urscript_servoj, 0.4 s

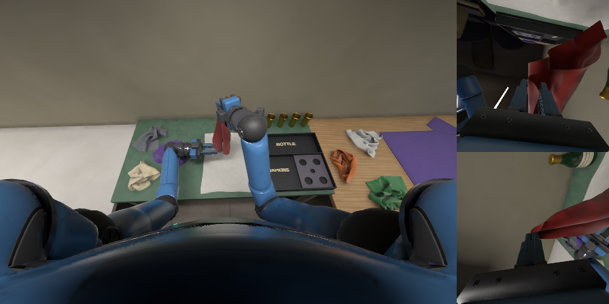R joints -30 16 138 -3 -88 -89, 532 28 514, 82 41 -40, -35 -18 -92, 2. L joints 10 13 69 87 -98 -98, 506 69 236, 3 -100 -4, 100 3 0, 25. Torso joints 806. Base. Head 0 60. Camera 97 0 915, 50 0 -87, 0 -100 0
servoj([-0.5168, 0.2866, 2.4068, -0.0502, -1.5309, -1.5489]) # right
rq_move(251) # right
servoj([0.1784, 0.2242, 1.2101, 1.5109, -1.7152, -1.7182]) # left
rq_move(187) # left
set_torso([0.806])
set_base([0.000, 0.000, 0.0000])
set_head([-0.0016, 1.0487])

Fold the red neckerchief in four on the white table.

servoj([-0.5169, 0.2859, 2.4074, -0.0504, -1.5297, -1.5489]) # right
rq_move(255) # right
servoj([0.1785, 0.2231, 1.2108, 1.5111, -1.7128, -1.7182]) # left
rq_move(225) # left
set_head([-0.0028, 1.0481])
